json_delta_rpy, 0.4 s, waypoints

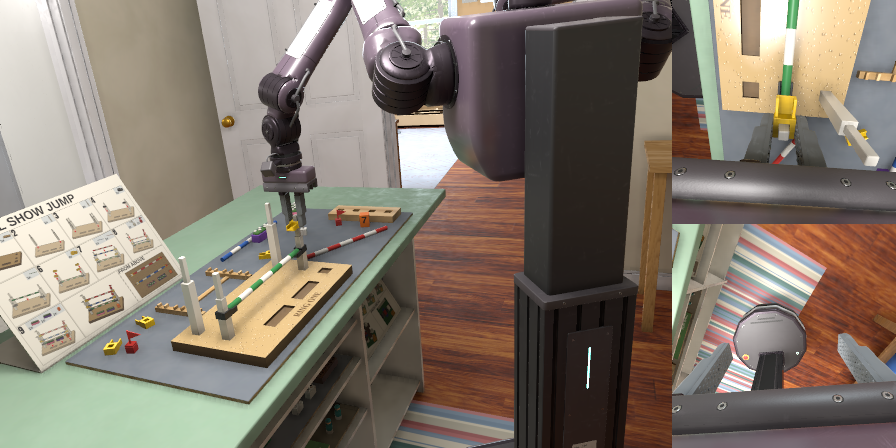R 420 -136 1099, 0 0 -100, 0 -100 0, 110. L 269 432 970, 0 -1 -100, 55 83 0, 21. Base. Camera -910 471 1379, 93 -10 -34, -15 -98 -11

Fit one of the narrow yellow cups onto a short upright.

{"right": {"position": {"x": 0.4, "y": 0.5, "z": -0.1}}, "left": {"position": {"x": 0.4, "y": -0.1, "z": -22.9}, "rotation": {"roll": 0.2, "pitch": -0.1, "yaw": 0.0}, "grip": 0.11}}
